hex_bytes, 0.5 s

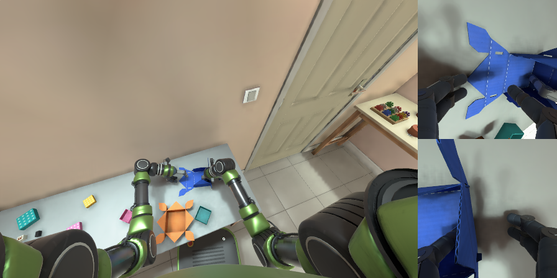R 28 877 346, 9 98 16, 99 -11 9, 60, tips 0 -39 145, 12 37 146, -12 38 147. L -167 852 338, 45 89 5, 88 -46 10, 60, tips 0 39 145, 12 -38 147, -12 -38 147. Base. Camera 903, 0 81 59, 100 0 0

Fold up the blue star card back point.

7F880382B7D780680485D8008008008008008008008008007FA7FB8047EE802801864800800800800800800800800800800800800
